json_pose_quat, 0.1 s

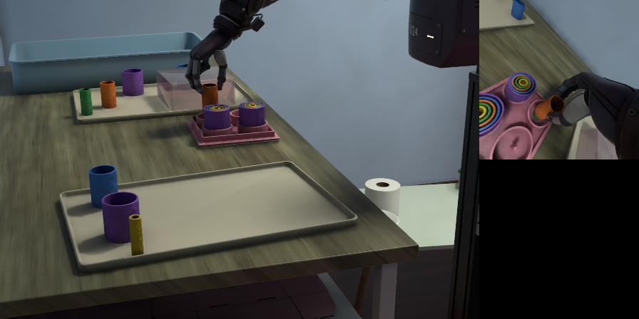R 451 -301 97, -1 4 -100, 99 14 -1, 28, tips 13 17 104, 20 58 106, 5 58 106, -8 36 47, -18 35 43. Base. Camera 745 1162 475, -22 -91 -34, -97 24 -2
{"arm": {"position": [0.451, -0.301, 0.097], "rotation": [0.019, -0.655, -0.755, -0.011], "gripper": 0.028, "thumb": [0.013, 0.017, 0.104], "index": [0.020, 0.058, 0.106], "middle": [0.005, 0.058, 0.106], "ring": [-0.008, 0.036, 0.047], "little": [-0.018, 0.035, 0.043]}, "base": [0.000, 0.000, 0.000]}

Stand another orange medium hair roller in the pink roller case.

{"arm": {"position": [0.451, -0.301, 0.091], "gripper": 0.014, "thumb": [0.014, 0.030, 0.102], "index": [0.019, 0.052, 0.104], "middle": [0.005, 0.053, 0.104]}}
